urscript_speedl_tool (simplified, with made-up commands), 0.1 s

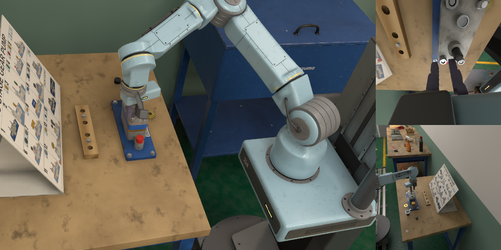R 7 959 997, 1 100 -1, 84 0 54, 19. Camera 1071, 12 69 71, 98 -17 0

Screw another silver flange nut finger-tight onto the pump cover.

speedl(in_tool([-0.019, 0.002, -0.001, -0.02, 0.00, -1.92]), a=5)
rq_move(188)
